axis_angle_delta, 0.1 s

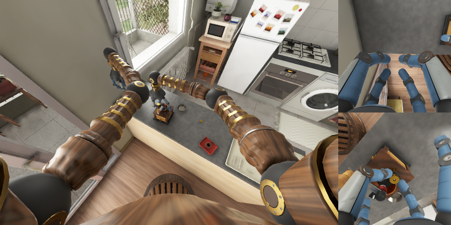R 744 63 1069, 0 0 -100, 87 -50 0, 23, tips 0 -21 178, 119 0 176, 2 22 178, -115 0 177. L 855 338 1172, 0 0 -100, 22 -98 0, 34, tips 0 27 178, 27 0 178, 0 -27 179, -27 0 179. Base. Camera 113 -2 1867, 56 -2 -83, -4 -100 0

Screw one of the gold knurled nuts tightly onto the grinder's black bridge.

right position: 0.0 0.0 0.0; rotation: 0.04 0.00 1.00 9.9; gripper: 2.3; thumb: 0.0 0.0 0.0; index: 0.3 0.0 -0.1; middle: 0.0 0.0 0.0; ring: -0.3 0.0 -0.1
left position: 0.0 0.0 0.0; thumb: 0.0 0.0 0.0; index: 0.0 0.0 0.0; middle: 0.0 -0.1 0.0; ring: -0.1 0.0 0.0
base: 0.0 0.0 0.0
